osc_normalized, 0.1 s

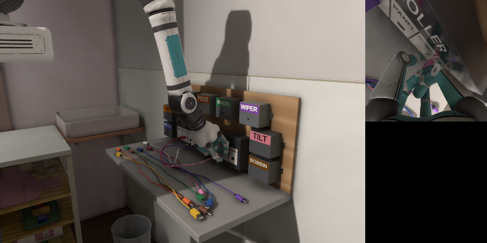R 665 -144 74, 59 -1 -80, -2 -100 0, 25, tips 0 -23 149, -20 6 98, 8 15 147, -15 17 148, 9 3 130. Base. Camera 85 -833 415, 51 83 -24, 85 -53 -2

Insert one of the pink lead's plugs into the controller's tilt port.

[-0.008, -0.033, 0.025, 0.000, 0.000, 0.000, 0.88, 0.000, 0.000, 0.000, 0.000, 0.000, 0.000, 0.012, 0.015, 0.001, 0.013, 0.005, -0.004, 0.000, 0.000, 0.000, 0.000, 0.000, 0.000]
